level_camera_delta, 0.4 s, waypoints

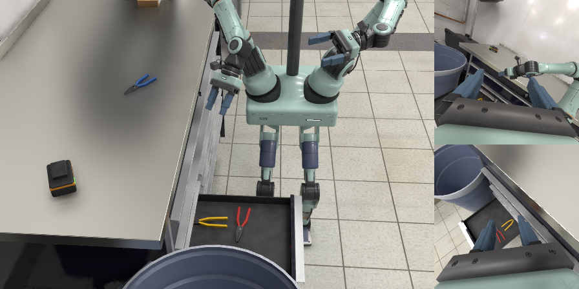R -48 1017 1439, -39 74 -55, -81 0 58, 48. L 296 836 1490, -96 7 -28, -29 -26 92, 94. Camera 1489, -3 63 77, 100 4 0

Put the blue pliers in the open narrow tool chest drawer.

R420447559500506500504 L500500500
